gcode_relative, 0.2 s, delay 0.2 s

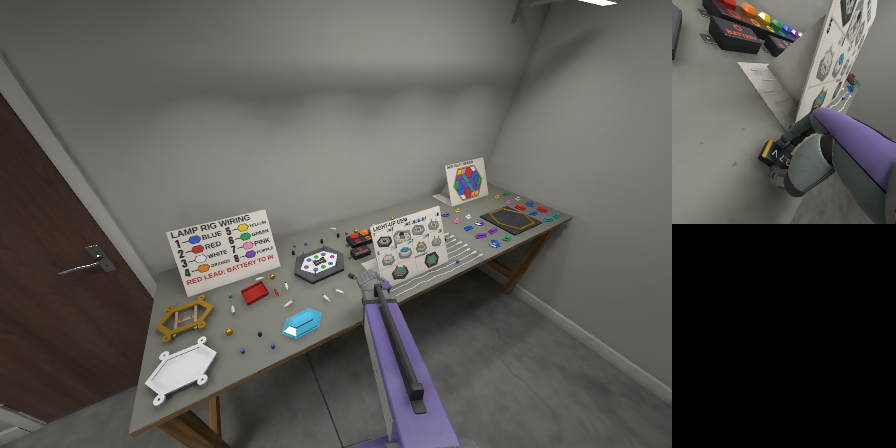R 626 -155 878, 0 1 -100, 60 -80 0, 26, tips 15 26 122, 24 67 123, 6 67 123, -9 31 77, -18 32 68. Base. Camera 42 152 1703, 80 -17 -57, -21 -98 0

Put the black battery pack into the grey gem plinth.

G91 G1 X10.4 Y19.6 Z17.0 A0.0 B0.0 C4.7 S10.3
M100 (ring) 0.1 -0.4 -1.1
M100 (little) 0.0 -0.8 -2.9
